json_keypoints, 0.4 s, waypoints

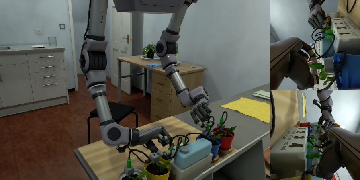R 307 -118 102, 78 41 -48, -26 90 35, 1, tips 12 33 108, 21 54 110, 5 45 62, -12 43 55, -28 40 51. L 317 72 145, 88 -19 -43, 2 93 -36, 1, tips 13 -34 107, 22 -54 109, 5 -45 63, -12 -43 55, -28 -40 51. Base. Camera 723 -581 541, -77 55 -32, 57 82 1
{"right": {"points": [214.4, -167.4, 159.5, 310.1, -127.4, 98.3, 304.6, -108.4, 105.8], "thumb": [12.4, 33.4, 108.3], "index": [21.5, 54.1, 109.8], "middle": [5.0, 45.1, 62.4], "ring": [-11.8, 42.8, 55.4], "little": [-27.7, 39.9, 50.6]}, "left": {"points": [211.5, 94.7, 197.0, 317.5, 82.1, 141.2, 317.1, 62.5, 148.8], "thumb": [12.6, -33.6, 107.5], "index": [21.5, -54.3, 108.9], "middle": [5.0, -44.9, 62.7], "ring": [-11.8, -42.6, 55.3], "little": [-27.7, -40.0, 50.7]}, "base": [0.0, 0.0, 0.000]}

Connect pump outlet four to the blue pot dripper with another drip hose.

{"right": {"points": [213.5, -167.5, 152.3, 309.0, -127.1, 91.0, 303.8, -109.1, 98.1], "thumb": [16.9, 47.9, 101.4], "index": [20.5, 40.0, 100.8], "middle": [5.0, 44.3, 63.1], "ring": [-11.6, 42.0, 56.1], "little": [-27.5, 40.0, 50.5]}, "left": {"points": [210.7, 95.0, 189.8, 316.6, 82.1, 133.8, 316.2, 63.4, 141.0], "thumb": [17.3, -46.8, 101.2], "index": [20.6, -41.4, 100.5], "middle": [5.0, -44.6, 63.2], "ring": [-11.6, -42.6, 55.3], "little": [-27.3, -39.1, 51.4]}, "base": [0.1, -0.2, 0.000]}
